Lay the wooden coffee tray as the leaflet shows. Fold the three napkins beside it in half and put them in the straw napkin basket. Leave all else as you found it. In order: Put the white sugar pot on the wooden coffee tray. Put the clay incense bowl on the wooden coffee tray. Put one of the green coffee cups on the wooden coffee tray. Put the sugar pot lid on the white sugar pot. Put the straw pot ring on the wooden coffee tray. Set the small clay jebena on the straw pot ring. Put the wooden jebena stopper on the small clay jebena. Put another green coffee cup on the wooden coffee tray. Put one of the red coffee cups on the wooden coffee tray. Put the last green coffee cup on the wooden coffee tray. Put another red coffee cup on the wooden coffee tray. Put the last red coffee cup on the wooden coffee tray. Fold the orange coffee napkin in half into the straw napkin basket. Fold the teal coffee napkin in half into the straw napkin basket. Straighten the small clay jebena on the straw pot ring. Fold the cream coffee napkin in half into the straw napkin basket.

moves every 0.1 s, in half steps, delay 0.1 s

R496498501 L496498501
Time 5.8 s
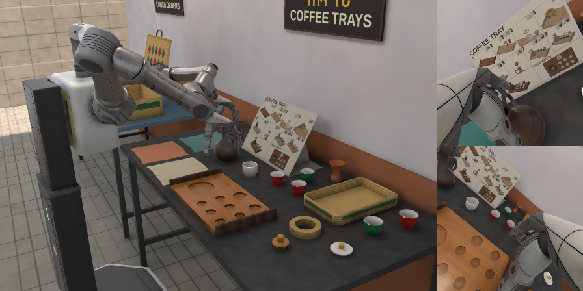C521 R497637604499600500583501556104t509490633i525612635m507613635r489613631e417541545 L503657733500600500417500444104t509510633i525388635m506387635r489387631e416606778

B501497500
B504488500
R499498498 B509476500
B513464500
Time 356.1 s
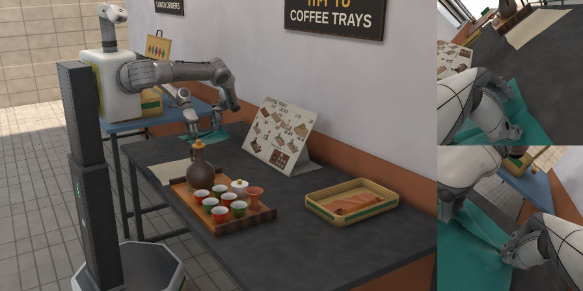C521 R489693830500600500452500588000t518545635i526552635m508555636r489547560e493596736 L452700813500600499453500588057t513486634i526412636m507413635r489456570e375604863

Rt502519493 Lt500498500i500502500m500501500
Rt502519493 L498498501502504499500t500499500i500501500m500501500
Rt502519493 L497498505504506501500t501488499i500505500m500505500r500500499
Rt502519493 L497502509504508501500t500499500i500501500m500501500r500501500
Rt502519493 L496506508503508501500t500497500i500502500m500502500r500501500
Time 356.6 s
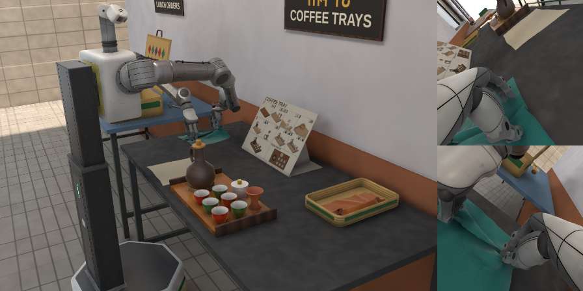C521 R489693830500600500452500588000t518545635i526552635m508555636r489547560e493596736 L452700814500600501455499589055t513484634i526413636m507413635r489456571e376604863

Rt502519493 L497510503503506501500t500503500r500500501
Rt502519493 L500508500
Rt502519493
Rt502519493 L499500496
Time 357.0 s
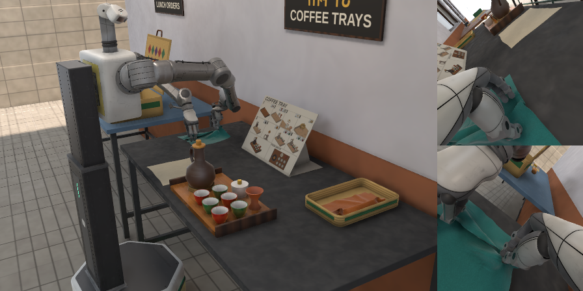C521 R489693830500600500452500588000t518545635i526552635m508555636r489547560e493596736 L452702816499600502458498591051t513483634i526415636m507415635r489457572e377605862

Rt502519493
Rt502519493
Rt502519493 L499498498
Rt502519493
Rt502519493 L499500498
Rt502519493
Rt502519493 L499502498
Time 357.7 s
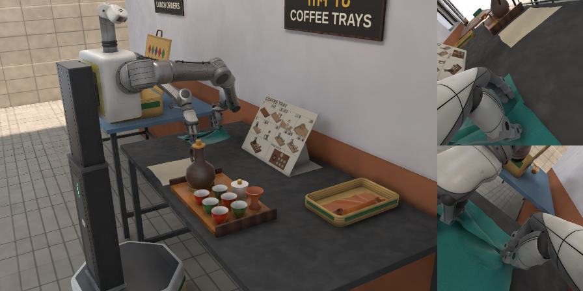C521 R489693830500600500452500588000t518545635i526552635m508555636r489547560e493596736 L452702816499600502458498591052t513483634i526415636m507415635r489457572e377605862

Rt502519493
Rt502519493 L499500496
Rt502519493 L499500496
Rt502519493
Rt502519493 L499500498
Rt502519493
Rt502519493
Rt502519493
Rt502519493 Li499506500m500506500
Rt502519493 Li501509501m500509502
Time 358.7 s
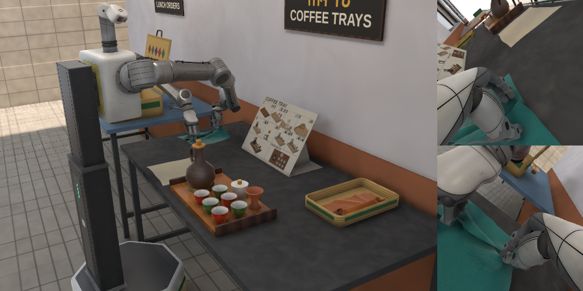C521 R489693830500600500452500588000t518545635i526552635m508555636r489547560e493596736 L452703815500600502458498591051t513483634i526416636m507415635r489457572e377606862

Rt502519493 Lm500509502
Rt502519493 Li501509501m500510501
Rt502519493 Li500511500m500512499
Rt502519493 Li499511500m500513499
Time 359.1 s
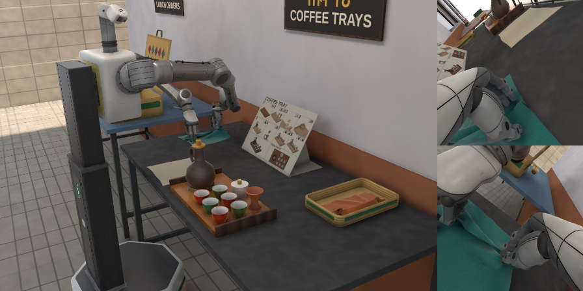C521 R489693830500600500452500588000t518545635i526552635m508555636r489547560e493596736 L452702815500600502458498591044t513483634i527423637m507423637r489457572e377606862

Rt502519493 Li498512498m499512498
Rt502519493 Li498513498
Rt502519493
Rt502519493 Lm500501500
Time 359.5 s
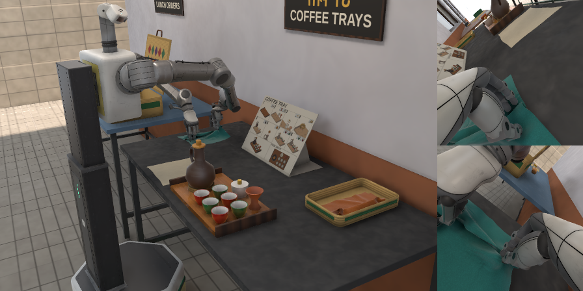C521 R489693830500600500452500588000t518545635i526552635m508555636r489547560e493596736 L452702815500600502458498591032t513483634i525433637m506437635r489457572e377606862

Rt502519493
Rt502519493
Rt502519493
Rt502519493 Lt502489500i500504499m500502500
Rt502519493 Lt503478501
Rt502519493
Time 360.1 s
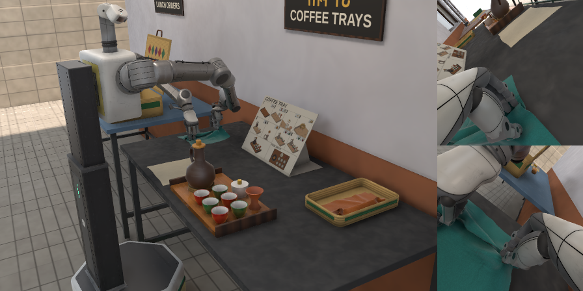C521 R489693830500600500452500588000t518545635i526552635m508555636r489547560e493596736 L452703815500600502458498591027t513481634i525437636m506439636r489457572e377606862

Rt502519493 Lt502487500
Rt502519493
Rt502519493
Rt502519493
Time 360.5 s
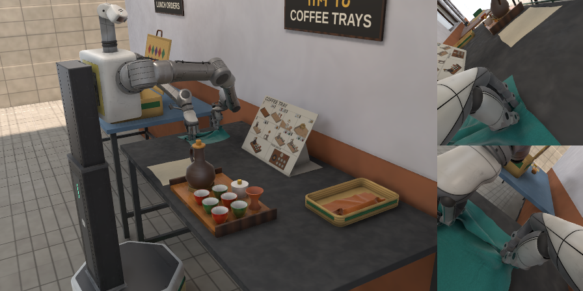C521 R489693830500600500452500588000t518545635i526552635m508555636r489547560e493596736 L452703815499600502458498591006t516462635i525438636m506440635r489457572e377606862

Rt502519493
Rt502519493
Rt502519493
Rt502519493
Rt502519493
Rt502519493
Rt502519493 Lt500498500m501502500
Rt502519493 Lt501495500i500506500m501505500
Rt502519493 Lt501494500m500505500
Rt502519493 Lt501494499i500507499m500506499
Rt502519493 Lt501493499i500509498m500506499
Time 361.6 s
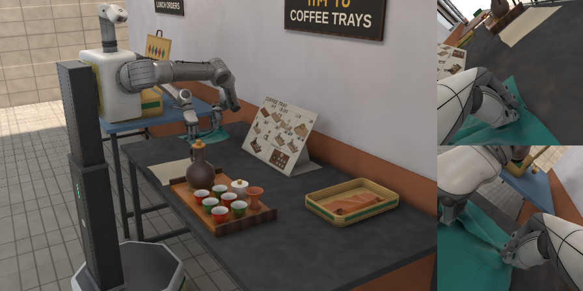C521 R489693830500600500452500588000t518545635i526552635m508555636r489547560e493596736 L452702815500600502458498591000t517458635i526441637m507444636r489457572e377606862

Rt502519493
Rt502519493 Lt501494500m499502499
Rt502519493 Lt501492497i498503499m499506497r500500499
Rt502519493 Lt502484494i497507497m498510495r500500497
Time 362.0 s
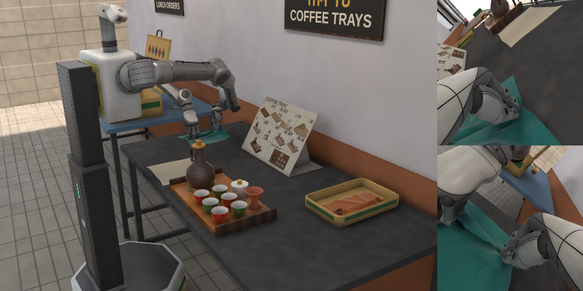C521 R489693830500600500452500588000t518545635i526552635m508555636r489547560e493596736 L452702815500600502458498591000t517457636i527447635m507444637r489457572e377606862

Rt502519493 Lt502479491i496510496m499512494
Rt502519493 Lt502481493r500500497
Rt502519493 Lt502482493m499507497r500500497
Rt502519493 Lt502482493r500500497
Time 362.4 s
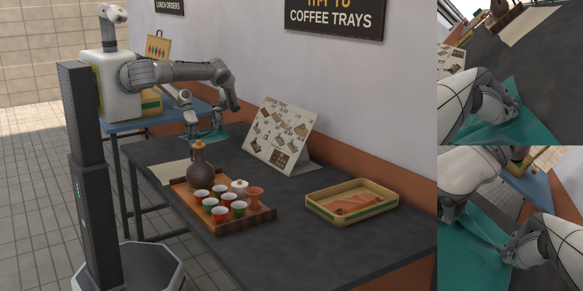C521 R489693830500600500452500588000t518545635i526552635m508555636r489547560e493596736 L452703816499600502458498591000t518454634i526447635m508451634r489457568e377606862

Rt502519493 Lt502482493r500500497
Rt502519493 Lt502482493r500500497
Rt502519493 Lt502482493r500499497
Rt502519493 Lt502482493r500499497
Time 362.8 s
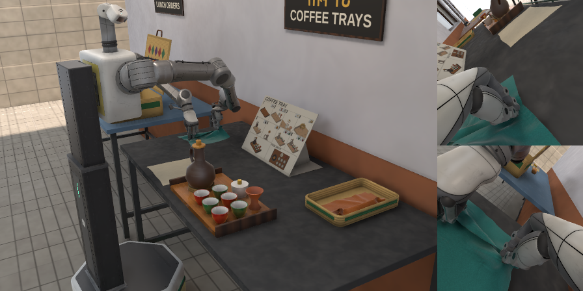C521 R489693830500600500452500588000t518545635i526552635m508555636r489547560e493596736 L452703816499600502458498591000t518454634i526447635m506453634r489456564e377606862

Rt502519493 Lt502482493
Rt502519493 Lt502482493r500499498
Rt502519493 Lt502482493
Rt502519493 Lt502482493r500499499
Rt502519493 Lt502482493r500498499
Rt502519493 Lt502482493
Rt502519493 Lt502482493
Rt502519493 L499496498t502482493
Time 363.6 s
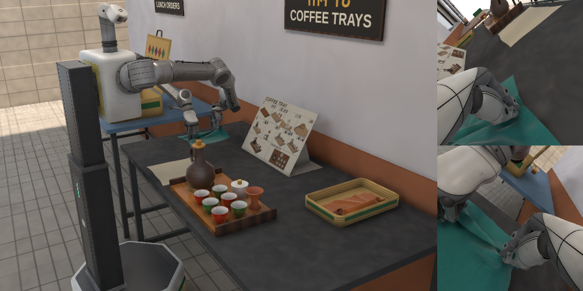C521 R489693830500600500452500588000t518545635i526552635m508555636r489547560e493596736 L452703816499600502458498591000t518454634i526447636m506453634r489453560e377606862

Rt502519493 L499490498t502482493
Rt502519493 L499484496t502482493
Rt502519493 L499480496t502482493
Rt502519493 L499478496t502482493
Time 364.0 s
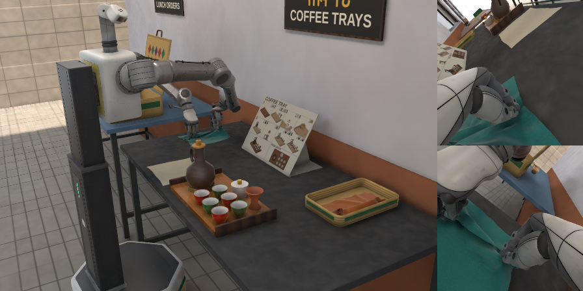C521 R489693830500600500452500588000t518545635i526552635m508555636r489547560e493596736 L452701816499600502458498591000t518454634i526446636m506453634r489453560e377605862

Rt502519493 L499476498t502482493
Rt502519493 L499478498t500501500i500499500m501493502r500502503
Rt502519493 L499482498t500501500r500503506
Rt502519493 L499486496t500499500r500503508
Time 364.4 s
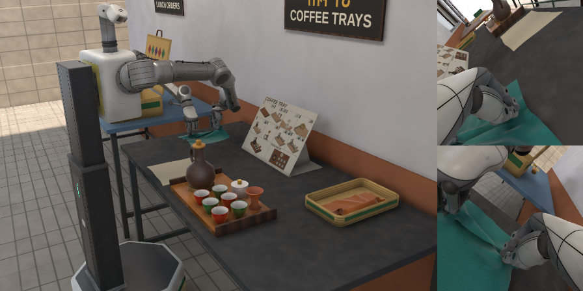C521 R489693830500600500452500588000t518545635i526552635m508555636r489547560e493596736 L452697816500600502458498591000t518455635i526446636m506450634r489454562e376602863

Rt502519493 L499488496t500496499i500501499m500497500
Rt502519493 L499492498t501497499i500499500m500498500
Rt502519493 Li500498500m500499500r500500502
Rt502519493
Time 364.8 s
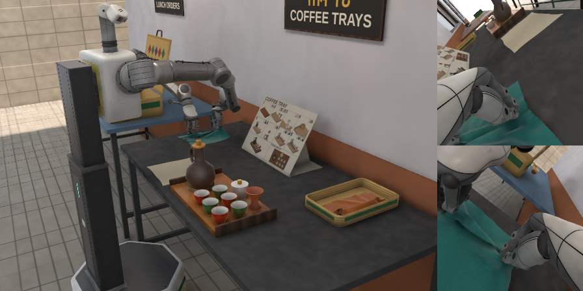C521 R489693830500600500452500588000t518545635i526552635m508555636r489547560e493596736 L452695816500600502458498591000t517456635i525447635m506446635r489456569e376600863

Rt502519493 Lt501496499i500499500m500501500
Rt502519493 Li501499500
Rt502519493 Lr500500499
Rt502519493 Li501498500
Rt502519493 Lt501497499m501500500
Rt502519493 Lt500498499i500497500r500500501
Rt502519493
Rt502519493 Lt501497499
Rt502519493 Lt501496499i501498500m499500500
Rt502519493 Li501498500r500500499
Rt502519493 Li501498500
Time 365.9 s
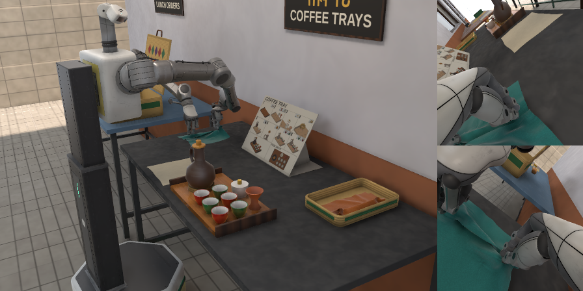C521 R489693830500600500452500588000t518545635i526552635m508555636r489547560e493596736 L452695816499600502458498591000t517457635i525447635m507446635r489456570e376600863

Rt502519493
Rt502519493
Rt502519493 Lt501497499i501497500
Rt502519493 Li501497500
Rt502519493 Li501497500
Rt502519493
Rt502519493
Rt502519493
Rt502519493
Rt502519493
Rt502519493
Rt502519493
Rt502519493
Rt502519493 Li501497500
Rt502519493 Li501497500
Rt502519493 Li501497500
Rt502519493
Rt502519493
Rt502519493
Rt502519493
Rt502519493
Rt502519493
Rt502519493
Rt502519493
Rt502519493
Rt502519493
Rt502519493 Li501494501
Rt502519493 L499500496t500501499i501494501m500497500
Rt502519493 L499502496t498511500i502486502m501488501r500500501
Rt502519493 L499504498498500501500t497521500i502477501m500483501r500500502
Rt502519493 L499506498t497521500i501476500m500479500
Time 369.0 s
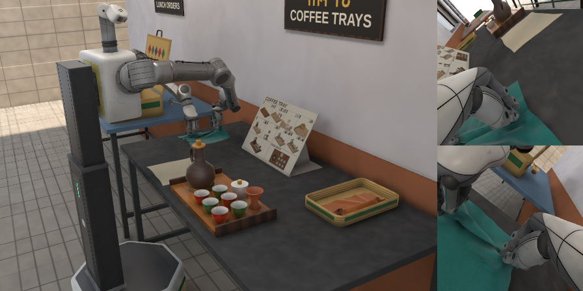C521 R489693830500600500452500588000t518545635i526552635m508555636r489547560e493596736 L452695816499600502458498591005t516462634i527441637m507439635r489456569e376600863

Rt502519493 L499506498497498499500
Rt502519493 L499506498t499505499i499493498
Rt502519493 L499506498t500501500
Rt502519493 L499508496
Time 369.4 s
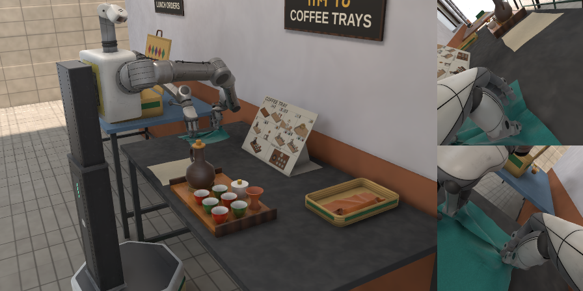C521 R489693830500600500452500588000t518545635i526552635m508555636r489547560e493596736 L452697816500600500458499591041t514479634i527421636m507422635r489456571e375603863

Rt502519493 L499508496500500500500t500499500i499500500
Rt502519493 L499508498
Rt502519493 L499506498i499501500
Rt502519493 L499506498t500499500
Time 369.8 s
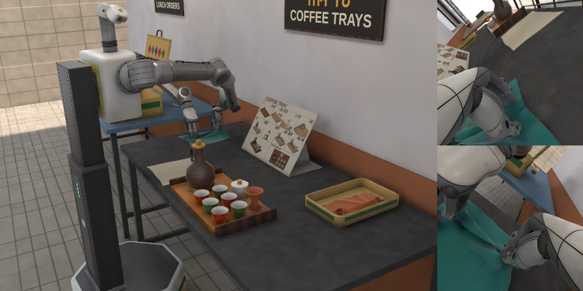C521 R489693830500600500452500588000t518545635i526552635m508555636r489547560e493596736 L452699816500600500458500591041t514478634i526420636m507422635r489456571e375604863

Rt502519493 L499506496
Rt502519493 L499506496
Rt502519493 L499506498
Rt502519493 L499504498
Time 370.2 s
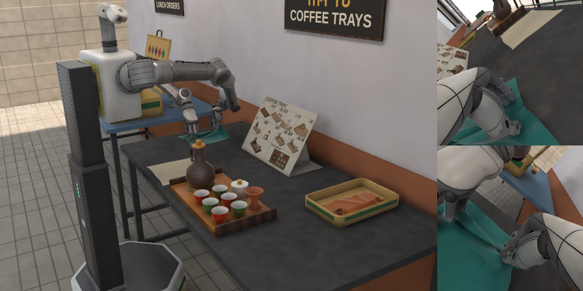C521 R489693830500600500452500588000t518545635i526552635m508555636r489547560e493596736 L452701816500600500458500591040t514477634i525421636m507422635r489456571e375605863

Rt502519493 L499502496
Rt502519493
Rt502519493
Rt502519493 L499498498
Rt502519493
Rt502519493
Rt502519493 L499500498
Rt502519493
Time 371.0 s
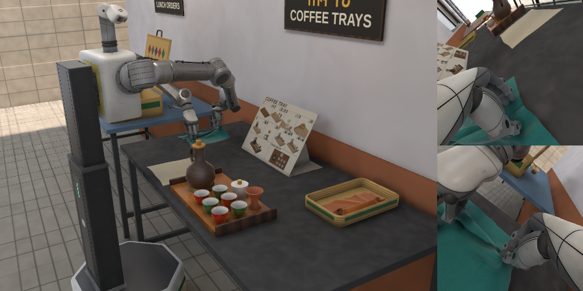C521 R489693830500600500452500588000t518545635i526552635m508555636r489547560e493596736 L452702816500600500458500591040t514477634i525421636m507422635r489456571e376606862

Rt502519493 L499500496
Rt502519493 L499500496
Rt502519493 L499502498
Rt502519493 L499502498
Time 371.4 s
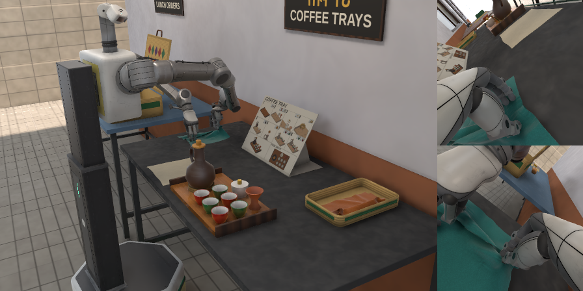C521 R489693830500600500452500588000t518545635i526552635m508555636r489547560e493596736 L451702816500600500458500591040t514477634i525421636m507422635r489456571e376606862

Rt502519493 L499502498
Rt502519493 L499502496
Rt502519493 L499504498
Rt502519493 L499504498500500500500
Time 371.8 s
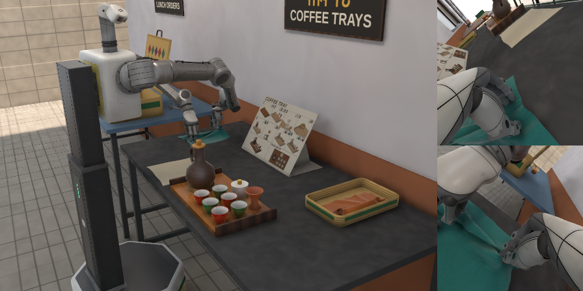C521 R489693830500600500452500588000t518545635i526552635m508555636r489547560e493596736 L452703816500600500458500591039t514477634i525422635m507422635r489456571e376607862

Rt502519493
Rt502519493
Rt502519493
Rt502519493 Li499501500m500501500
Rt502519493 Lt502484501i501509501m500509502
Rt502519493
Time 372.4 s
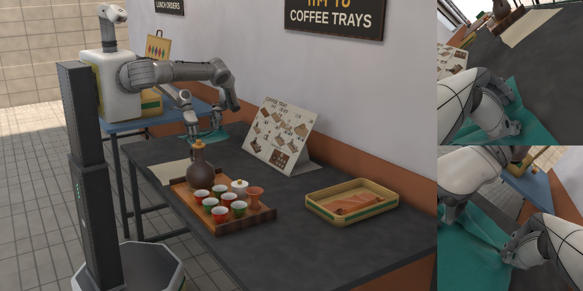C521 R488693830500600500452500588000t518545635i526552635m508555636r489547560e493596736 L452703816500600499458501591039t514477634i525422635m507422635r489456571e375608862

Rt502519493 Lt502485500i501509501m500511501
Rt502519493 Lt501494499i499511499m500513498
R499498498t502519493 Lt500499499m499513498
Rt502519493
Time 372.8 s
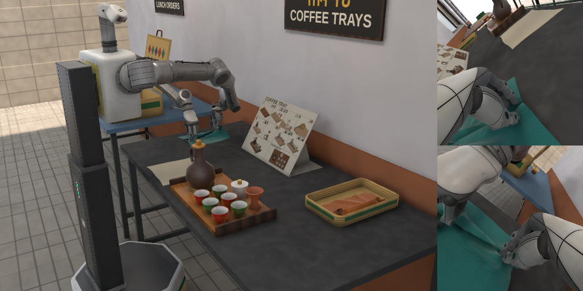C521 R489693829500600500452500588000t518545635i526552635m508555636r489547560e493596736 L452702815500600499458501591015t517461635i526433637m507427638r489456571e375607862

Rt502519493
Rt502519493
Rt502519493
Rt502519493
Rt502519493
Rt502519493
Rt502519493
Rt502519493 L497502503501498502500
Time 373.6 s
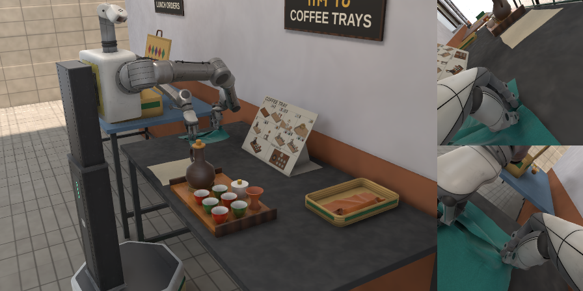C521 R489693829500600500452500588000t518545635i526552635m508555636r489547560e493596736 L452703815500600499458501591010t517462634i525439635m506433637r489456571e375608862

Rt502519493 L495498504
Rt502519493 L496496501
Rt502519493 L497496499500498500500
Rt502519493
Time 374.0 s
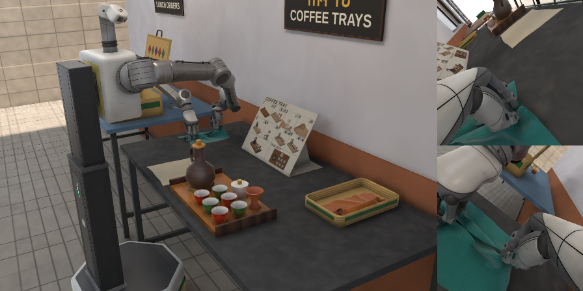C521 R489693830500600500452500588000t518545635i526552635m508555636r489547560e493596736 L451702816500600499457501590007t517462634i525439635m506438636r489456571e375607862

Rt502519493
Rt502519493
Rt502519493
Rt502519493
Rt502519493 Lt499509500
Rt502519493 Lt497520500
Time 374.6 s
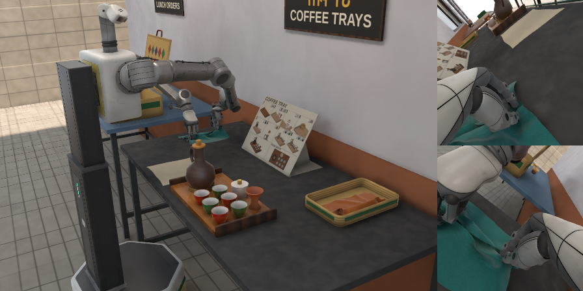C521 R489693830500600500452500588000t518545635i526552635m508555636r489547560e493596736 L451702816500600499456501590007t516462634i525439635m506438636r489456571e375607862

Rt502519493 Lt497518500
Rt502519493
Rt502519493
Rt502519493
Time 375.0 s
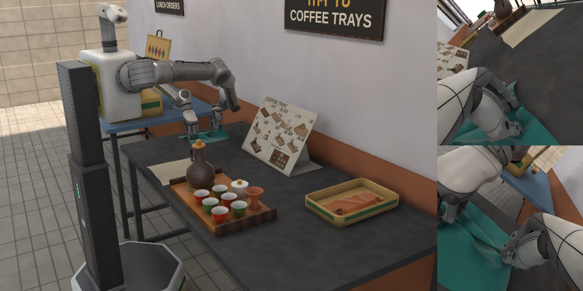C521 R489693830500600500452500588000t518545635i526552635m508555636r489547560e493596736 L451702816500600499456501590026t513481634i525439635m506438636r489456571e375607862

Rt502519493
Rt502519493
Rt502519493
Rt502519493
Rt502519493
Rt502519493
Rt502519493
Rt502519493
Rt502519493 L501498496499500498500
Rt502519493 L503498495497502497500
Rt502519493 L503500495
Rt502519493 L501502496
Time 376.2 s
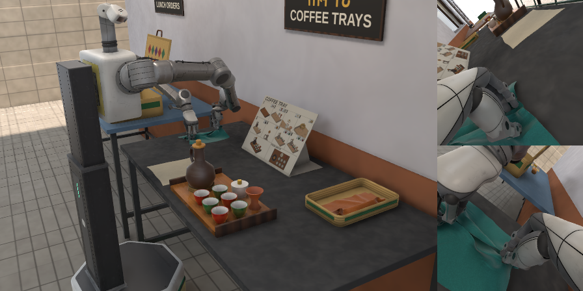C521 R489693830500600500452500588000t518545635i526552635m508555636r489547560e493596736 L452702816501600498457502590026t513481634i525439635m506438636r489456571e374608862

Rt502519493 L499502496
Rt502519493 L499502496
Rt502519493
Rt502519493 L499504498
Rt502519493 Lt500501500
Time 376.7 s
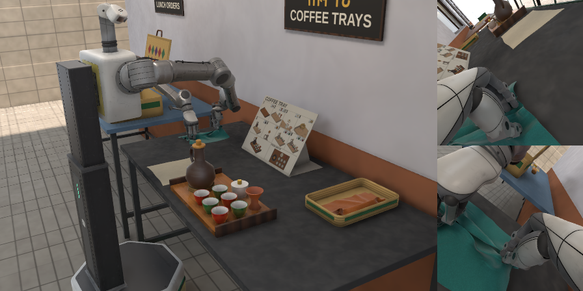C521 R489693830500600500452500588000t518545635i526552635m508555636r489547560e493596736 L452703815501600498457502590027t513482634i525439635m506438636r489456571e374608862

Rt502519493 L499502498t500502501
Rt502519493 L499502498500500500500
Rt502519493 Lt500501501
Rt502519493 Lt500503501
Rt502519493 Lt499504501
Rt502519493 Lt501491500
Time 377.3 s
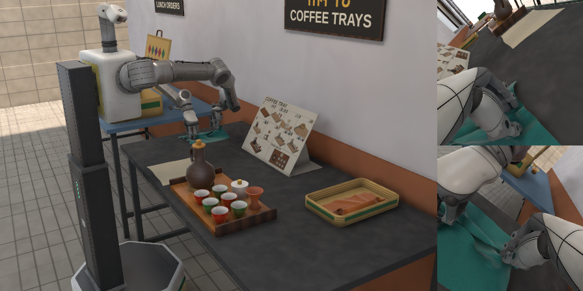C521 R489693830500600500452500588000t518545635i526552635m508555636r489547560e493596736 L452703815501600498457502590026t513481635i525439635m506438636r489456571e375608862

Rt502519493 Lt503484499
Rt502519493
Rt502519493
Rt502519493
Rt502519493 L499504492
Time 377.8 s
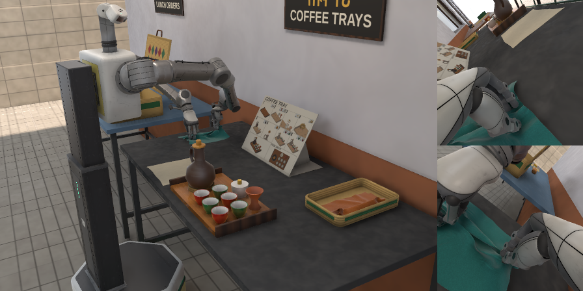C521 R488693830500600500452500588000t518545635i526552635m508555636r489547560e493596736 L452703816501600499457501590020t514475635i525439635m506438636r489456571e375608862

Rt502519493
Rt502519493
Rt502519493
Rt502519493
Rt502519493
Rt502519493
Rt502519493
Rt502519493
Rt502519493 L498504494495500497500
Rt502519493 L498502494490500495500
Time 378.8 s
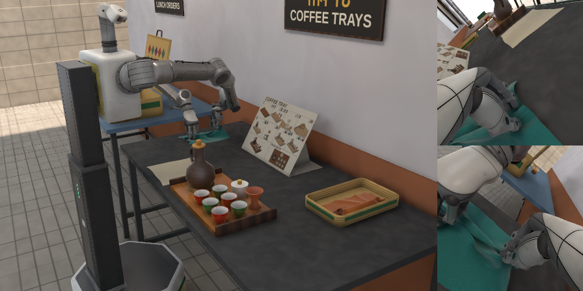C521 R489693830500600500452500588000t518545635i526552635m508555636r489547560e493596736 L452703816501600499457501590019t514474635i525439635m506438636r489456571e375608862

Rt502519493 L497502497487500494500
Rt502519493 L497504497487500494500
Rt502519493
Rt502519493 L499504496
